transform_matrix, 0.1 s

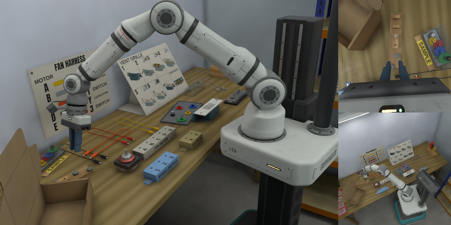R 567 -421 107, 27 8 -96, 11 -99 -5, 20. Base. Camera 941 492 650, -61 -67 -42, -72 69 -6
matrix: 0.955 0.113 0.273 0.567 0.095 -0.992 0.080 -0.421 0.280 -0.050 -0.959 0.107; gripper: 0.020
base: 0.000 0.000 0.000

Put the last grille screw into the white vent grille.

matrix: 0.930 0.238 0.281 0.629 0.225 -0.971 0.079 -0.421 0.291 -0.011 -0.957 0.080
base: 0.000 0.000 0.001
